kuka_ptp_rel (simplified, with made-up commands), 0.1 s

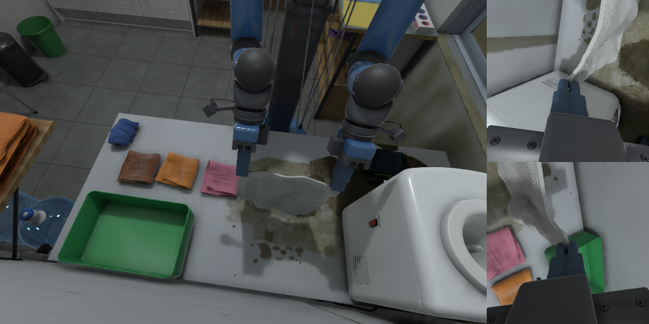R joints -10 15 113 -6 -96 -82, 598 -146 1057, 55 -1 -84, 84 -1 55, 3. L joints -19 18 109 -10 -96 -75, 601 79 1058, 54 0 -84, -84 0 -54, 2. Torso joints 753. Base. Camera 824 -121 1540, -45 -5 -89, -15 99 2

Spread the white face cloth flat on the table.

R: PTP_REL {A1 0.18, A2 0.60, A3 -1.55, A4 0.10, A5 0.94, A6 -0.05}
R: GRIP(0.4)
L: PTP_REL {A1 0.37, A2 0.55, A3 -1.50, A4 0.21, A5 0.97, A6 -0.14}
L: GRIP(0.2)
